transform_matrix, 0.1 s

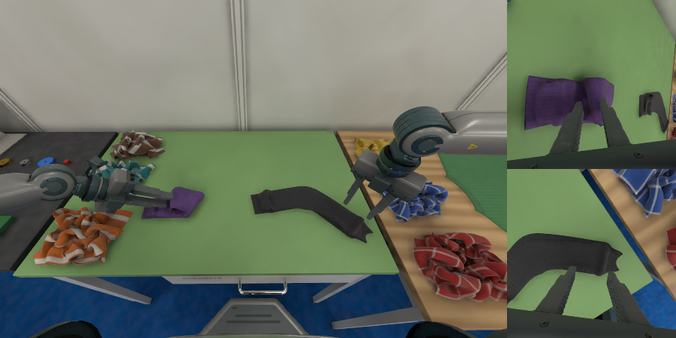R 406 -298 908, 0 0 -100, -70 -72 0, 56. L 463 287 851, 28 -62 -73, 30 -67 68, 30. Base. Head 0 48. Camera 132 1 1372, 67 0 -74, 0 -100 0
right matrix: 0.716 -0.698 -0.001 0.406 -0.698 -0.716 0.000 -0.298 -0.001 0.000 -1.000 0.908; gripper: 0.056
left matrix: 0.911 0.300 0.284 0.463 0.413 -0.669 -0.618 0.287 0.005 0.680 -0.733 0.851; gripper: 0.030
base: 0.000 0.000 0.000
head: 0.001 0.838

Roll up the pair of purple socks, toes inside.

right matrix: 0.716 -0.698 -0.001 0.406 -0.698 -0.716 0.001 -0.298 -0.002 0.000 -1.000 0.908
left matrix: 0.911 0.317 0.264 0.460 0.413 -0.709 -0.572 0.295 0.006 0.630 -0.776 0.857; gripper: 0.038
